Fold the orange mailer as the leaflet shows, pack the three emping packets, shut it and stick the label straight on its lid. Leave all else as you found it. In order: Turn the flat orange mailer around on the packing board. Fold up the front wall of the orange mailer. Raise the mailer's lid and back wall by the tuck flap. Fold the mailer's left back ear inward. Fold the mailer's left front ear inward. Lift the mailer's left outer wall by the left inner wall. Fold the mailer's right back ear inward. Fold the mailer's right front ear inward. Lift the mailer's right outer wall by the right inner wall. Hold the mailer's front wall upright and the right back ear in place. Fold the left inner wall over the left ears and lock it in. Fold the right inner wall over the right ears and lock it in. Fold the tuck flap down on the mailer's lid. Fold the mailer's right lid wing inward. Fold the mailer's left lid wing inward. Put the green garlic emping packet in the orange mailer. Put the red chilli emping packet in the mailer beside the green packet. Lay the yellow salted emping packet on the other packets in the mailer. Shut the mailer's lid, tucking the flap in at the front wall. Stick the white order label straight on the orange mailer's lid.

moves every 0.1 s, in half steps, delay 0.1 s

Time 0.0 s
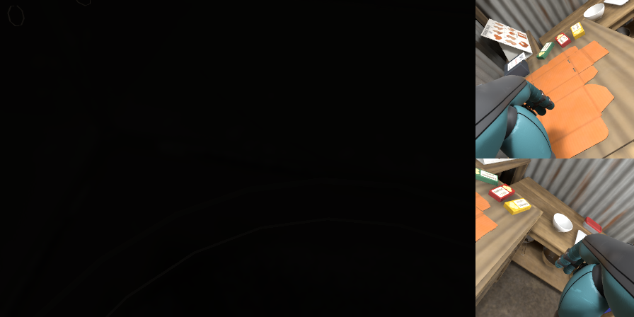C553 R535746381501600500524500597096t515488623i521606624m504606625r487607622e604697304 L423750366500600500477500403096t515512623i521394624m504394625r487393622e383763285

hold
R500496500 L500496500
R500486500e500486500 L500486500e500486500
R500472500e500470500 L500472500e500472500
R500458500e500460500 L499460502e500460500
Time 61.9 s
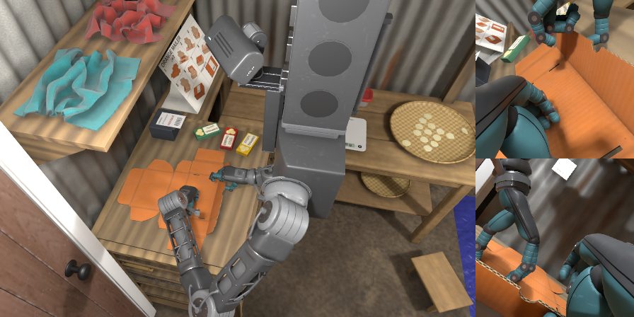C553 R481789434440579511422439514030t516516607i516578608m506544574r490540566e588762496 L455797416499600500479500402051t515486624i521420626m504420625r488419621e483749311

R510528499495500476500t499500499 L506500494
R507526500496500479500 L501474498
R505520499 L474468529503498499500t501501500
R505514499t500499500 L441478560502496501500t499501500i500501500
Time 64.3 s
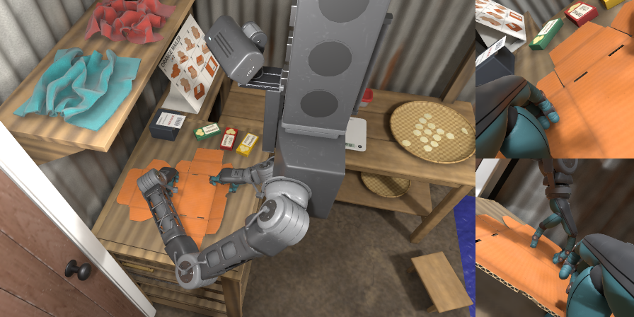C553 R482792434454589508413454515030t516516607i516578608m506544574r490540566e588763495 L434797438500600500483500401054t517489624i521419625m504420625r488419621e471750337

R482438503 Lt494494500
R475434504501500503500 Lt493494501m501499501
R469434505502500508500 Lt493493501
R464436506502500513500t500501500
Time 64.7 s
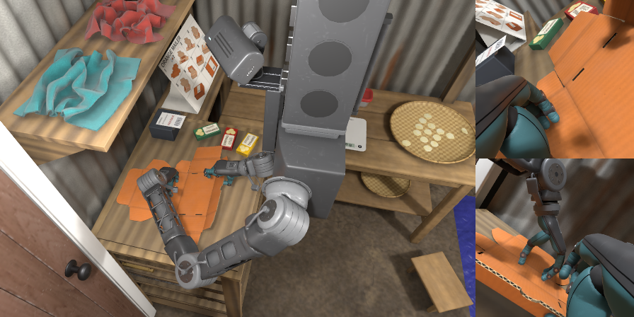C553 R477777434453588508413452515030t516516607i516578608m506544574r490540566e584766491 L434797438500600499484499401053t517488625i521419625m504419625r488419621e471750337

R461438507502500515500 Lt492493499
R455442508502500515500e459518494 Lt495497499i500501500m500501500
R458454508503500511500 Lt498493499i500504500m500502500
R495490501 Lt499488498i499507499m500503499
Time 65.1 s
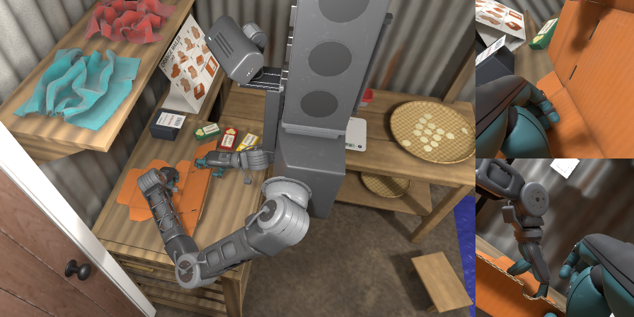C553 R467765436444582510419443514030t516516607i516578608m506544574r490540566e576770489 L434797438500600500483500401054t517489625i521420625m504420625r488419621e471750337

R539532493499500497500 Lt499488499i499506500
R564560489498500492500 Lt498490499i499505500
R562570490497500489500 Lt498492500i500503500m500500501
R555580491497500486500t500500499 Lt498494500i500502500m500499501
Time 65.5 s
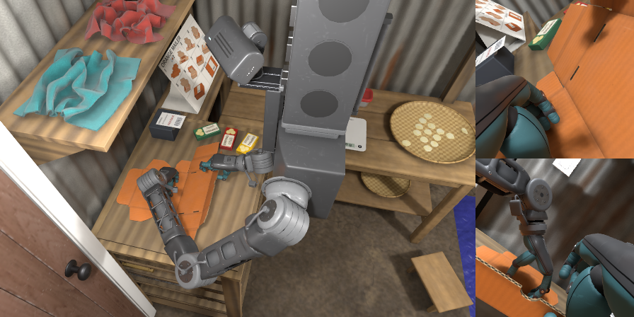C553 R477775434448585509416447514030t516516607i516578608m506544575r490540566e585765492 L434797438500600500483500401051t517488624i521421625m504422625r488419621e471750337

R544584493498500487500e522482518 L505520496t498496500i500501500
R534586494499500490500e511488516 L504498493m500498500
R524582495e506492513 L508474486500498500500t498497500e494490478
R511554497t500499500 L530454465
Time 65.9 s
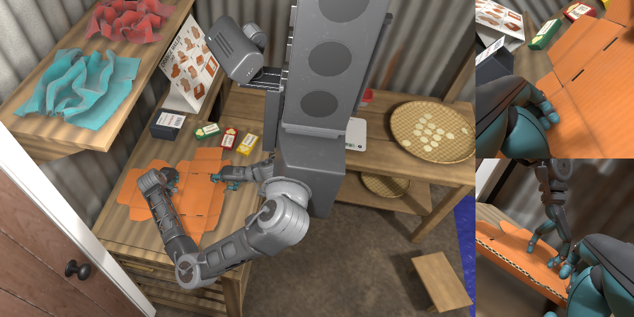C553 R485793433454588508413453515029t516517607i516578608m506544575r490540566e589762496 L435795437500600500483500401049t515485624i521421625m504421625r488419621e470749335

R496522500 L554456441t500502500i500498500
R496506500 L573482425
L574506423
L561526436
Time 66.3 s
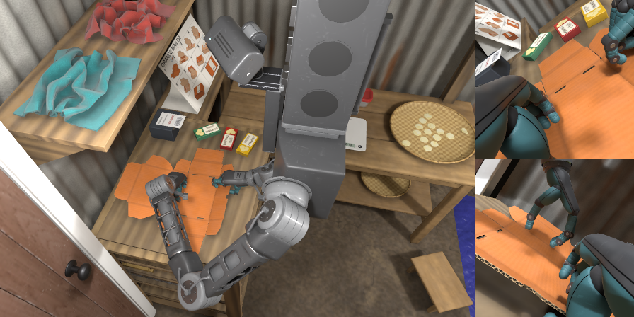C553 R485796433454588508413453515030t516516607i516578608m506544575r490540566e588762496 L448790422499600500484500401051t515486624i521420625m504420625r488419621e477748318

L543538456
R497498501499500497500 L523538477
R497496501500500493500 L511532490
R493492503499500490500 L503526499
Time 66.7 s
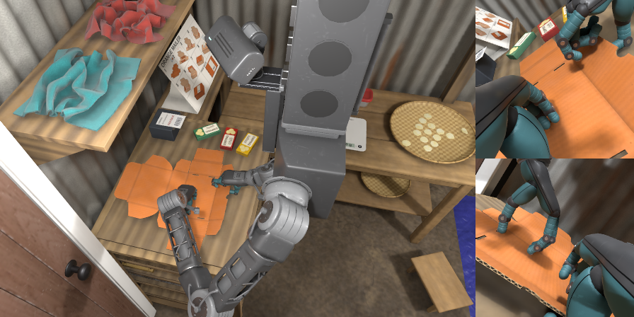C553 R485796433456590507412455515030t516516607i516578608m506544575r490540566e588763495 L454797416500600500484500401052t515487624i521420625m504420625r488419621e482749311

R491490504498500487500 L500526500
R486482503497500489500 L501528498
R482474503498500492500 Lm499499500
R475470504500500493500
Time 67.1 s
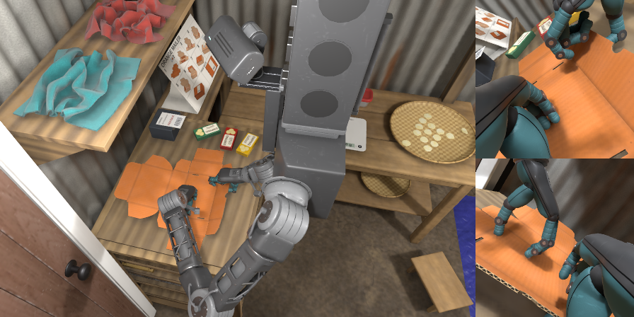C553 R482792434463593506409462515031t516515607i516578608m506544575r490540566e586764493 L454797417500600500484500401053t516488624i521421625m504421625r488419621e482749311

R468472507498500492500t499501500 Lt498498501m499498501
R461478507498500487500 Lt498497501
R455484508499500483500 Li499498501m500498501
R454494507497500482500t500502499
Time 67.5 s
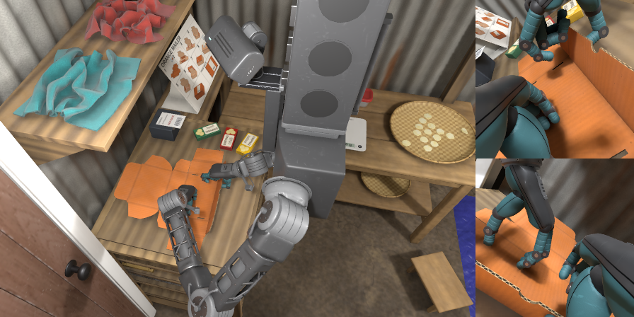C553 R475788435471596505406471516031t515515607i516578608m506544575r490540566e579769488 L454797417500600499484499401052t516488625i521421625m504420625r488419621e482749312

R455502508497500482500 Lt497497500
R460508509497500482500
R463512508498500485500 Lt497496500i500497501
R471514506499500490500t500502499
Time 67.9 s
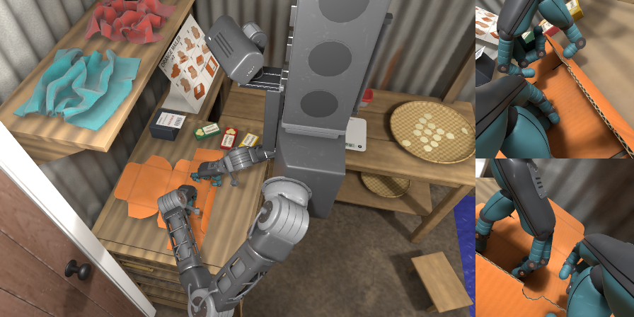C553 R467789436484599503403483516030t516516607i516578608m506544575r490540566e569773483 L454797417500600500484500401052t516488625i521421626m504420625r488419621e482749311

R476514505499500495500 Li500497500
R486510503
Li500496500
Lt496496500
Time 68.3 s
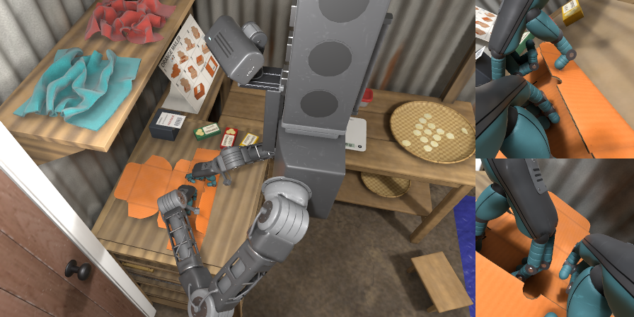C553 R464791436486599502402486516029t516517607i516578608m506544575r490540566e566773482 L454797417500600500484500401053t516487625i521420625m504419625r488419621e482749311

Lm501499500
R503502502
R518494497t501501500 Li499496500
R536486494e520496505
R549486492t501500500e530492508 Lt495495499m500499501
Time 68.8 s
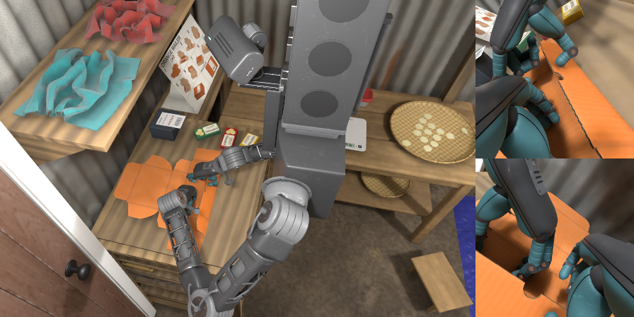C553 R467789436486599502402486516029t516517607i516578608m506544575r490540566e569773483 L454797417500600499484499401053t516487625i521420625m505419625r488419621e482749311

R553492492e536490510 Lm500500501
R560500489t500499500e545486510
R561502492502498497500e542484516 L502524497
R538490506506480485500 L502502497
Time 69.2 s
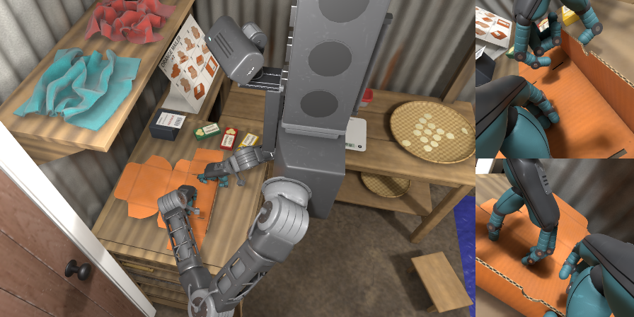C553 R479788434486599502402486516030t516516607i516578608m506544575r490540566e577770485 L454797416500600500484500401053t515487624i521420625m504419625r488419621e482749311

R511476525512460472500 L495476497500496500500t495495500m500500501
R486474538511448469500 L460456493503476499500t499499500i500499500
R477482547506440474500 L421446488504452500500t503503501i501502500m500501500
R475498557500436481500 L403450491503438499500i501503500m500501499
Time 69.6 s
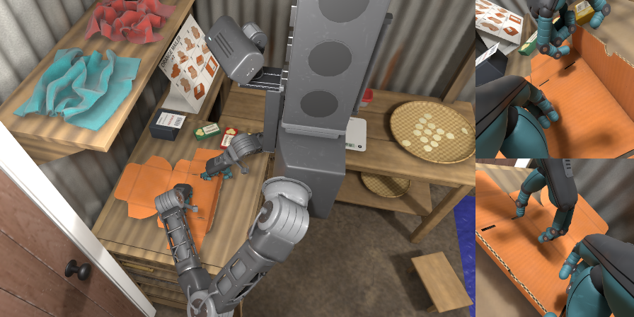C553 R480785440502600508401503486030t516516607i516578608m506544574r490540566e570771491 L449791415500600501496501400050t511483624i520417625m504419626r488419621e482748310

R478508564493434489500 L398450500502436501500t503503500
R482516566489434496500 L396450503502436501500
R482520566488436500500 L394448502502434501500
R482524566489436503500 L397450501502434501500
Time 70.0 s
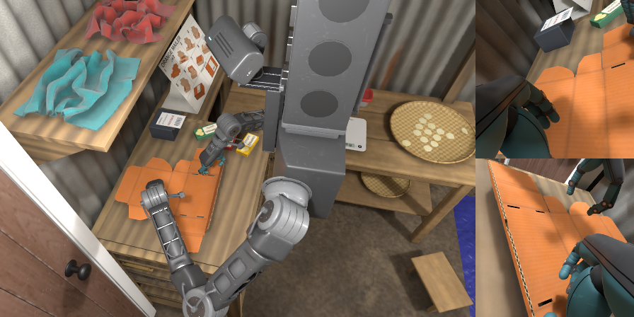C553 R475787454505600505423507437030t516516607i516578608m506544575r490540566e563761515 L424779415499600502547502412052t515487624i521419625m504420625r488419621e477747314

R482524566492434502500e482450569 L398450502502436501500
R482524566492434502500e474460552 L407454503500442500500
R481522563492436502500e468470539 L420460501499450502500
R484520558495442504500 L453478500499470502500
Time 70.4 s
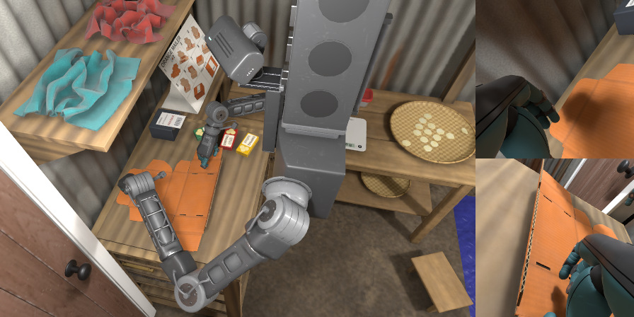C553 R471792467502600502455502411030t516516607i516578608m506544575r490540566e560754525 L406770415498600502577503436052t515487624i521419625m504420625r488419621e472746322

R489522547498450503500
R494530526499470502500
R497536510
R502534501
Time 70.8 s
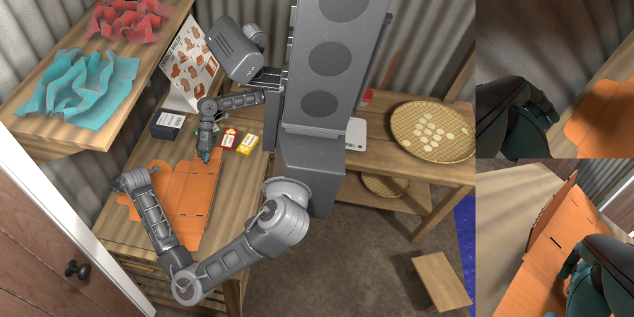C553 R469798475500600500483500401030t516516607i516578608m506544575r490540566e554751528 L402769415498600502582503443052t515487624i521419625m504420625r488419621e470745326

R501526498500500500500
R500520500
R501514498
R500508500
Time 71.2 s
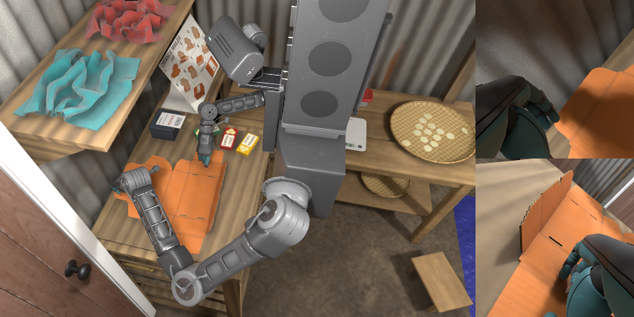C553 R469802475500600500483500401030t516516607i516578607m506544575r490540566e554752528 L402769415497600502582503443052t515487624i521419625m504420625r488419621e470745326

L500500500
hold
R503508499t499499500
hold
Lt516492501i500490499m500496501r500499500
Rt499499500 Lt541472494i502471495m500480502r499489501
Lt552450478i504452484m500457497r497467497
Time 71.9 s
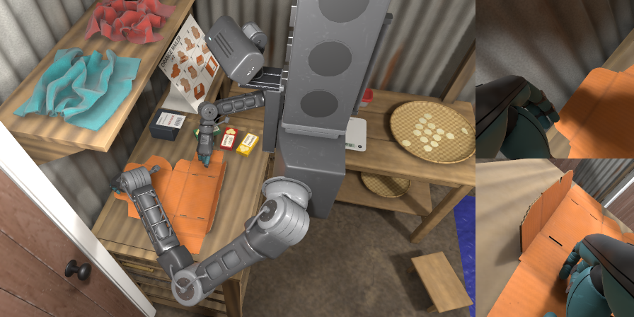C553 R469802475499600500483500401030t516516607i516578607m506544575r490540566e554752528 L402769415497600502582503443053t525482625i521413625m504417626r488418622e470745326

Lt535436461i505453475m500441482r496449485
Lt495434455i503473482m500456480r496456480
Ri500499501 Lt484457469i501489491m500479486r498477485
Lt490483486i501494494m500490491r499489490
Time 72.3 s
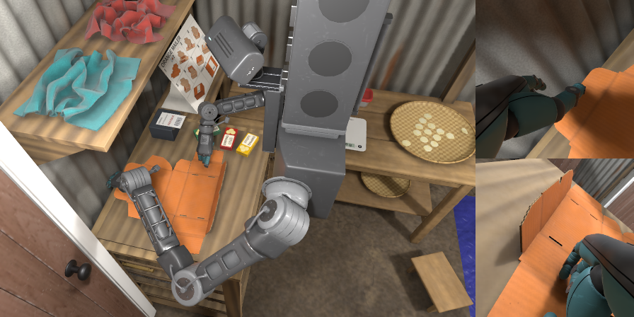C553 R469802475499600500483500401030t516516607i516578607m506544575r490540566e554752528 L402769415497600502582503443040t570416588i526363603m504358613r484368609e470745326

Lt498496497i500505503m500498498
Rt498499500 Lt503502501i498528512m500517510r501507505
Lt504505504i497549510m501545514r502533514
Lt504505505i498545500m501556504r503552509
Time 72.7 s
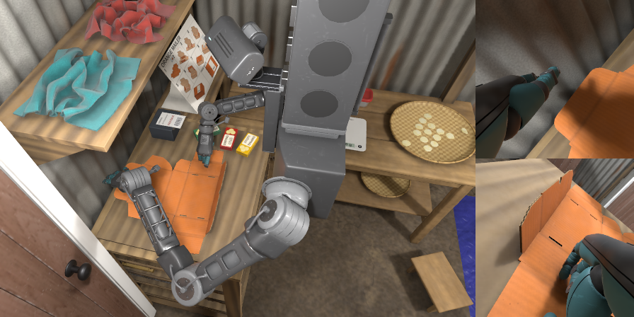C553 R469802474499600500483500401030t516516607i516577608m506544575r490540566e554752528 L402769415497600502582503443012t560398575i525380611m504363614r483364605e470745326

Lt504505504i499529492m500542494r503548497
Ri500500501 Lr502527493
Lm500507496
Lr500504498
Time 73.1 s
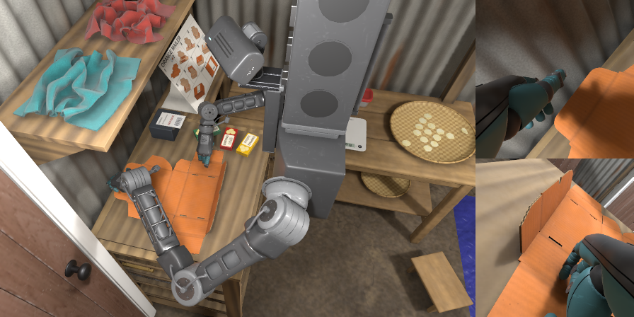C553 R469802474499600500483500401030t516516607i516577608m506544574r490540566e554752528 L402769415497600502582503443000t564404580i523419605m505414612r487419607e470745326

R502510501 L498504499500498500500m500501499
R502512501t499500500i499501500 L483524497500486500500
R502514501 L466548494500474500500
L453566493500466500500
